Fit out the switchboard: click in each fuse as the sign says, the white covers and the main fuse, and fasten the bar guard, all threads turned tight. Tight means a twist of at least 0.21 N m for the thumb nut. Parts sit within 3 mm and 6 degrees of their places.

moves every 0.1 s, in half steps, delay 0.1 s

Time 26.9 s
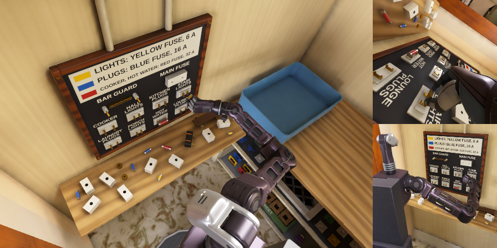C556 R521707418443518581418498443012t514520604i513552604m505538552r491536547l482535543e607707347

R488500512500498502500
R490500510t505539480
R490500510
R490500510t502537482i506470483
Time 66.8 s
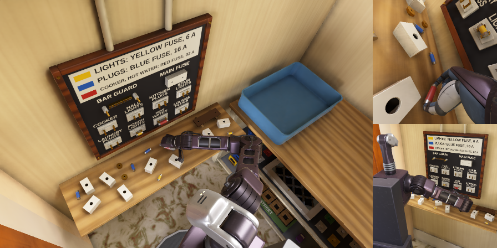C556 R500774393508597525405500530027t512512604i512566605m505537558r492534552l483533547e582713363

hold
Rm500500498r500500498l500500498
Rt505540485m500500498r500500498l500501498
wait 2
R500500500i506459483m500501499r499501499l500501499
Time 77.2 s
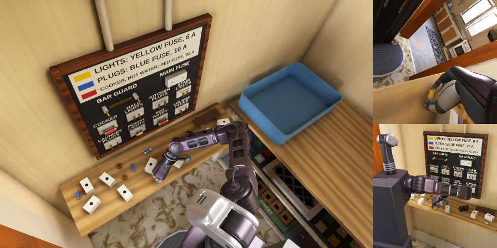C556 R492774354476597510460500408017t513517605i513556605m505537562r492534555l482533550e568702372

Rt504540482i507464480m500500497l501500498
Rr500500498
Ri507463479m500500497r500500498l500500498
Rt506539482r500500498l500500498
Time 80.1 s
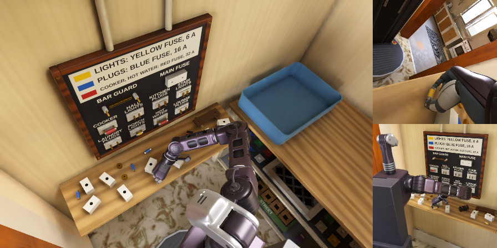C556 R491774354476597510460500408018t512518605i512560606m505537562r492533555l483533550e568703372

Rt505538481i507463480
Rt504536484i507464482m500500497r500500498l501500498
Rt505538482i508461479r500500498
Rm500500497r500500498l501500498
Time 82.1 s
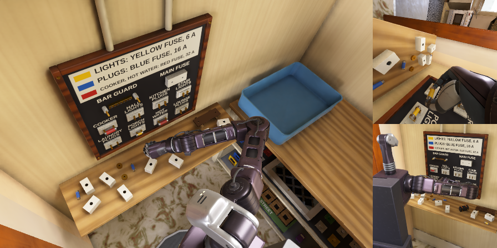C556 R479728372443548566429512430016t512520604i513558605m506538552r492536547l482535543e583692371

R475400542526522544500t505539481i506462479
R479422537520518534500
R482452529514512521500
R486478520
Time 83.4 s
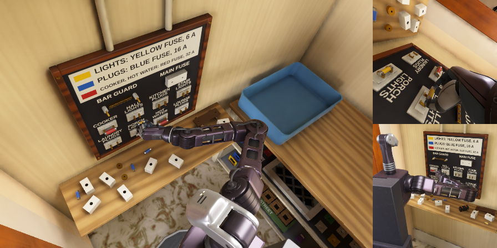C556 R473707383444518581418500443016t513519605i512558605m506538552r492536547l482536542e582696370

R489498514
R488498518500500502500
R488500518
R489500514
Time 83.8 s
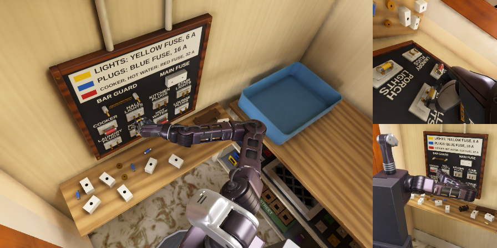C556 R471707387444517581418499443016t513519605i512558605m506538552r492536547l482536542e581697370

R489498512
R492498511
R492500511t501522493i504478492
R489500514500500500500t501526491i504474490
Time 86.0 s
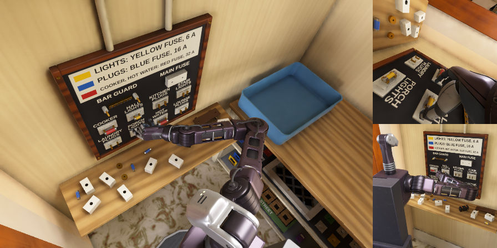C556 R473711383443529577420501440046t513500604i513579606m506537560r492534553l482533548e582694371

R499564494466488465500l500500501
R504578501468488465500l501499502
R507592505470488466500
R510604510472492468500
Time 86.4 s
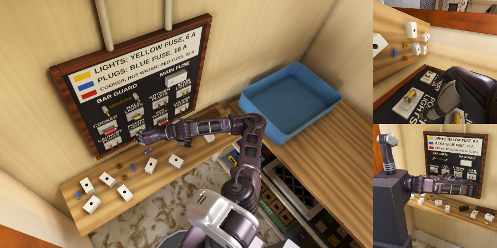C556 R474726382447558562426506433045t512500604i513578605m506537562r492534555l482533549e579690373

R509614514471496472500
R508620514468502477500
R506620513467504479500e459532502
R504602511472506484500e459534500
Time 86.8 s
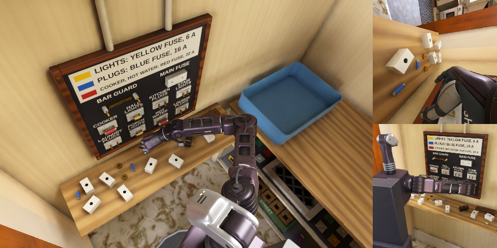C556 R476751384459579546428504430045t512500604i513578605m506537562r492534555l482533550e572693374

R501578506480504490500
R500548500
R500524498496502499500
R500508498500502500500
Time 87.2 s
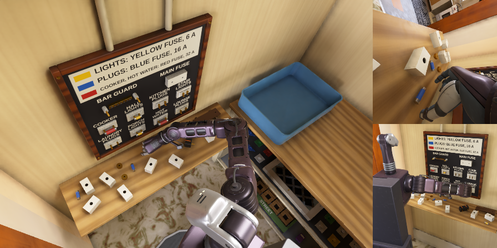C556 R476766386465586537427500431045t512500604i513578605m506537562r492534555l482533550e566699374

hold
hold
hold
hold
R500504498t500505500i500495500
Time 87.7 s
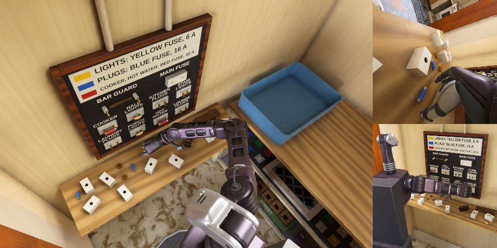C556 R476767386466586537427500432045t512500604i513578605m506537562r492534555l482533550e565700374

R500512498500498498500
R498522498t500505500
R498526500t500504500i500496500
R498522502t500504500i500495500
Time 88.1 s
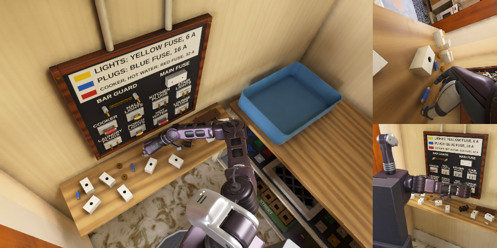C556 R476770386466587536427500431038t512505604i513574605m506537562r492534555l482533550e564702373

R495518503t500504500
R493512503t500503500i500495500
R496506501t500504500i500495500
R498502500t500504500i500495500
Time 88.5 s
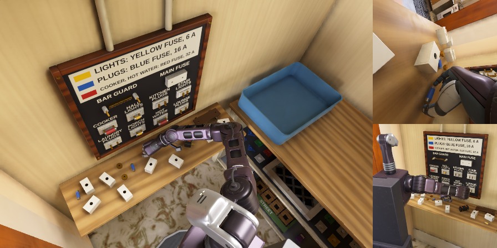C556 R475774387466587536427500431031t512509604i513568605m506537562r492534555l482533550e562705372

Rt501504500i500495500
Rt500504500i499495500
Rt500504500i500495500
Rt500506500i500493499
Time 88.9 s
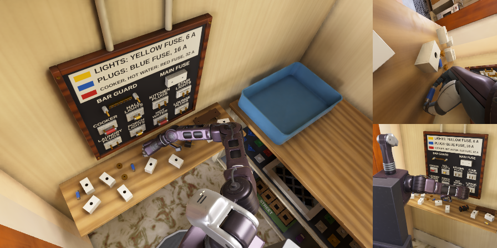C556 R475774387466587537427500431025t513513604i512563606m506537562r492534555l482533550e562705372

Rt502522495i503478494m500500498r500500498l500500498
Rt503536487i505466485m500500497
Rt504540484i506463482r500500497
Rt504541483i506461480m500500497l501500498
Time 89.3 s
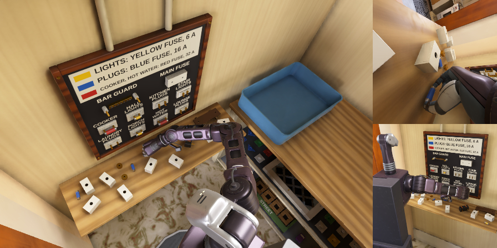C556 R475774387466587537427500431021t513515604i514561605m506537560r492534554l482533548e562705372

Rt505540483m500500497r500500498
Rr500500498l501500498
R500492498m500500497r500500498l500500498
R502478498
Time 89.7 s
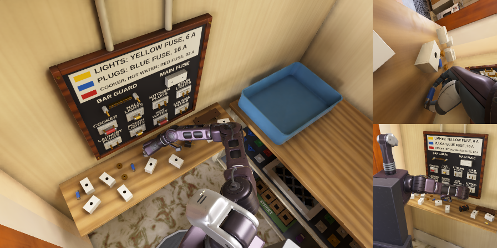C556 R475774387466587537427500431021t512516604i514562605m506537557r492534551l483533546e562705372

R512460502506502503500i506460480m500500498r499500498l500500498
R529442508513504507500m500500498r499500498l500501498
R552432516522506512500
R572432526531508520500
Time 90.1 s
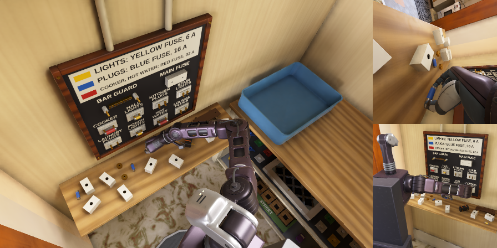C556 R479765389464583543426502433021t512516604i513562605m506537554r491534549l482533544e567700373

R585438535539508528500m500501499r500501499l500501499
R588446538543508533500
R590454542546504535500
R588458548549502540500
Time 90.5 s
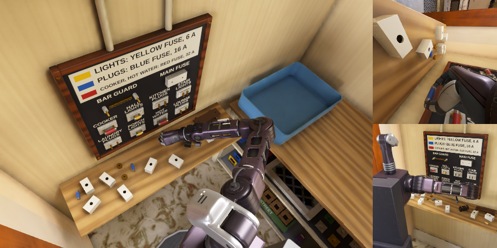C556 R497752398453559565421505438021t512516604i512562605m506538553r492535548l482534543e587690369

R590462550549502542500r500501499l500501500
R595462555547504542500
R589466556544506537500
R569472552535506531500
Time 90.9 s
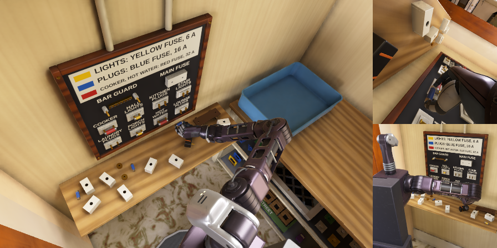C556 R516742409442519579419502441021t512516604i512562605m506538553r492536547l482535543e598683364

R541482541524504521500
R511492525
R497498514
hold
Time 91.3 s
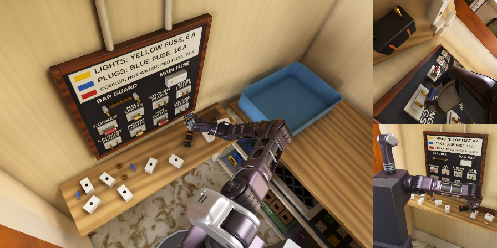C556 R523739416443500582418500443021t512516604i512562605m506538553r492536547l482535543e598684364

R498500500500502500500
R498500498
hold
hold
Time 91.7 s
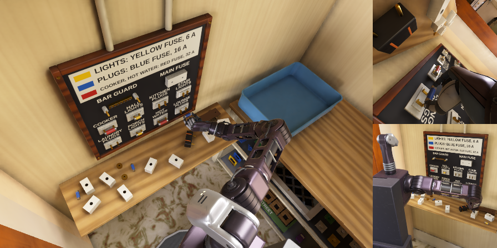C556 R523739417443500582418500443021t512516604i512562605m506538553r492536547l482535543e598685364

hold
hold
R496498499
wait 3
R495500503
R493500507
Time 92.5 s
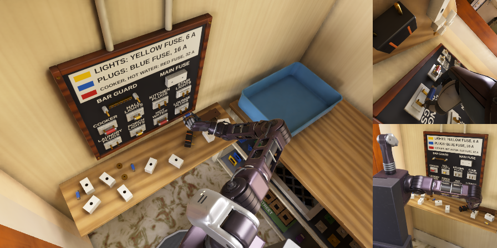C556 R523739417443500582418500443021t512516604i512562605m506538553r492536547l482535543e597685364

R489500514500500498500
R486500518502502498500
R487500516
R489500514
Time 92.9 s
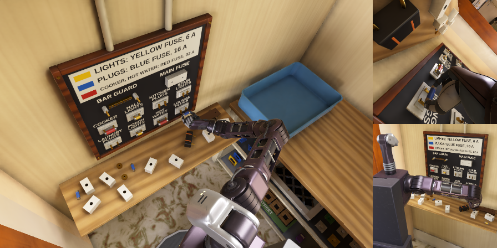C556 R521739420444500583417501444021t512516604i512562605m506538553r492536547l482535543e596686365

R489498512500500498500
R492498511
R489498512
R487498516
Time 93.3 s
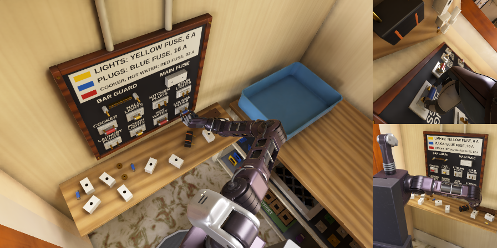C556 R519739422444500583417502444021t513517604i512562605m506538553r492536547l482535543e595688365

R487498516t504537484r500501500
R487498516
hold
hold
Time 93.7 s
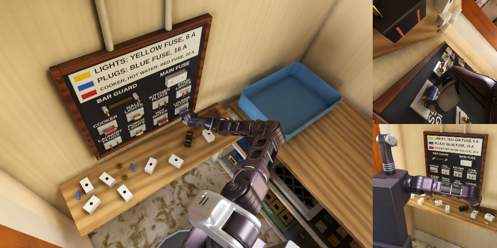C556 R519739423444500583417502444021t513517604i512563605m506538553r492536547l482535543e594689366

R490498510
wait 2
R493498507t501520495i503477494
R496498501t500501500i500499500
R496498499t500498500i500502500
R499498496t500497500i500505500
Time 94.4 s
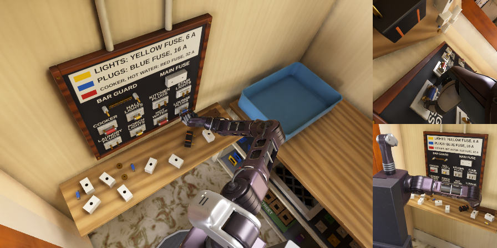C556 R519739423444501583417502444022t513515604i512563605m506538553r492536547l482535543e594689366

R505498487t500489499i500510500m500499502r500500501l500500501
R512500478498500500500t500486499i500514500m500499505r500498505l501498504
R526502470494498499500t500490500i501507500m500498506r500499503l500499503
R539506469489498496500t500497500m500499506r500498505l501498504
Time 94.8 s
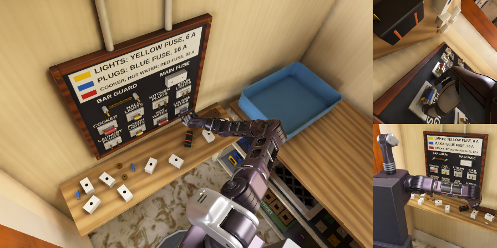C556 R520739421444501583417502444036t513506604i512573605m506537555r492536549l482535544e595687365

R552516473477496491500t500502501m500500504r500499504l500500503
R563524480466496487500i500499500m500501503
R575530490455498481500l500500501
R582534498450500476500r500500501l500500501
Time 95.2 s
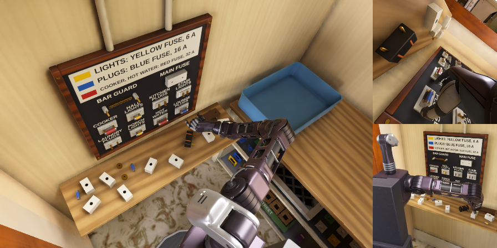C556 R530743416443516580418497442039t513503604i513575605m506536561r492534554l482534548e600681362

R589534503446504475500r500500501
R589534505446508473500
R589532505446514473500
R590530507448520472500l501499501
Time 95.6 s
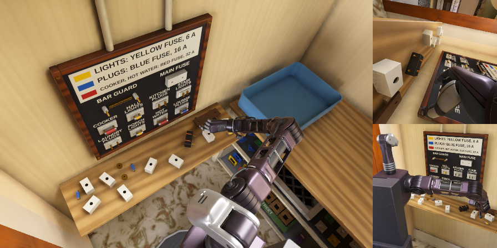C556 R548751416450554568416491446039t513504605i513574605m506537562r492534555l482534549e603676360

R588526509448524472500
R584526510450526472500
R581526512451528470500
R575526513454528473500
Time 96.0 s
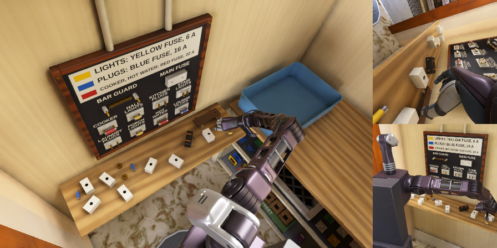C556 R568758417473583549407491464039t513504605i513574605m506537562r492534555l482533550e603675360

R559526510464524477500
R540526506474518485500
R520520502487510491500
R506514499
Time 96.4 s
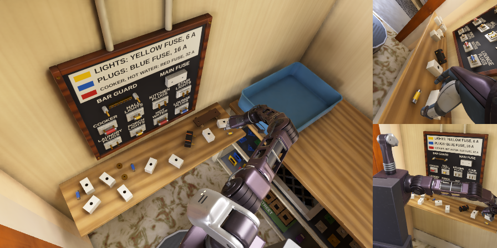C556 R582764419494596527402499481039t513504605i513574605m506537562r492534555l483533550e601681362

R498508498
R498502498500500500500
hold
hold
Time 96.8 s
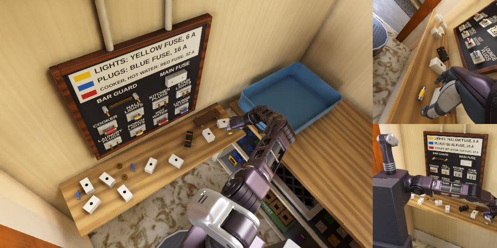C556 R583766419495597526402500482039t513504605i513574605m506537562r492534555l483533550e600683362

hold
R497506495500494500500t500503500i500494500
R497514493500488500500
R497524493500484500500t500503500
R497526493500484500500t500503500i500495500
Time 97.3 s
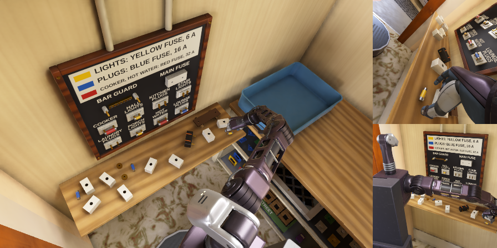C556 R583768418494597525402500478035t513506605i513570605m506537562r492534555l483533550e599685363

R496526497500488498500t500503500i500495500
R496522499t500503500i500495500
R496514501500500500500t500503500i500495500
R498508502t500504500i500495500
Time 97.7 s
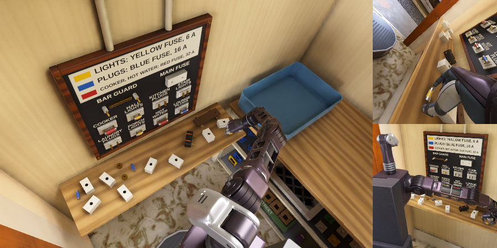C556 R582773418493597525405500470029t513509605i513565605m506537562r492534555l483533550e595692364

Rt500504500i500495500
Rt500504500i500495500
Rt500505500i500495500
Rt500505500i500495500
